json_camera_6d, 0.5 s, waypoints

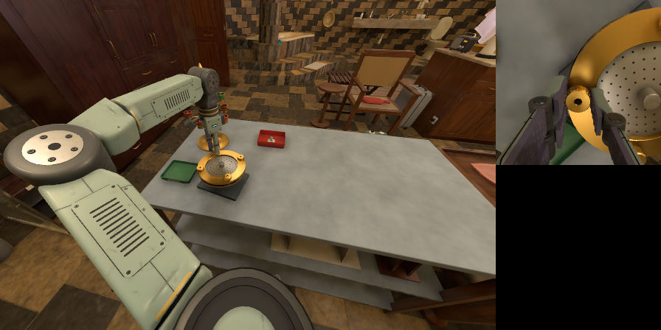R -128 -67 650, 0 73 69, 46 61 -64, 23. Base. Head -3 44. Camera 525, 0 -72 -69
{"arm": {"position": [-0.128, -0.067, 0.650], "rotation": [0.886, -0.322, 0.335, 0.465, 0.609, -0.643], "gripper": 0.023}, "base": [0.000, 0.000, 0.000], "head": [-0.055, 0.766]}

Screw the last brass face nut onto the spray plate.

{"arm": {"position": [-0.128, -0.066, 0.652], "rotation": [0.763, 0.448, -0.466, -0.647, 0.524, -0.555], "gripper": 0.001}, "base": [0.000, 0.000, 0.000], "head": [-0.056, 0.765]}
